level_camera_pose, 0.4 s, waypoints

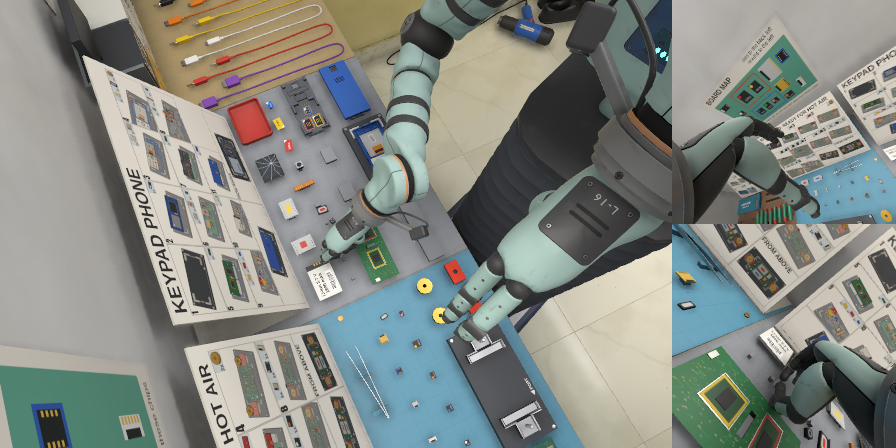R -3 794 232, -8 100 -5, -86 -9 -50, 0, tips 15 30 90, 15 47 92, 5 37 58. L 119 336 83, 0 100 0, 71 0 70, 81, tips 13 10 103, 18 -89 104, 3 -90 105. Base. Camera 799, -1 94 34, 100 1 0
R499698308492600495414491450000t500500500i500500500m500500500 L530584271500600500571500570081t500500500i500500500m500500500 B500500500

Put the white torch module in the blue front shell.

R499696308t500503499i500497499m500500501
